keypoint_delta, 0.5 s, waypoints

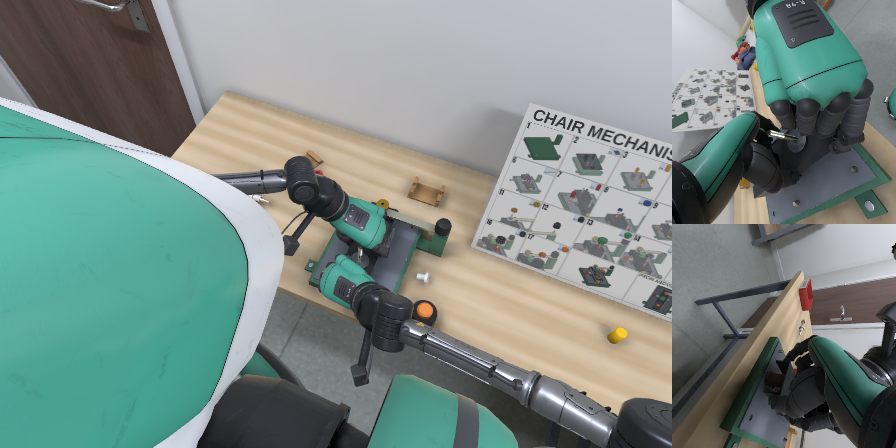R 20 791 381, 25 79 56, -91 0 41, 33, tips 14 14 124, 15 80 125, 6 45 63, -10 43 56, -22 42 51. L 48 785 449, 10 97 22, -91 0 41, 32, tips 14 -15 124, 13 -81 125, 6 -44 64, -10 -42 57, -21 -40 52. Base. Camera 1664, -1 84 54, 100 1 0

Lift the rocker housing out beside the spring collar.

R501475501485500506513500494t504542487i506456485m500500500r500500500l500500500 L499476501512501493486500505t504458485i508542486m500498498r499499498l500499499 B500500500
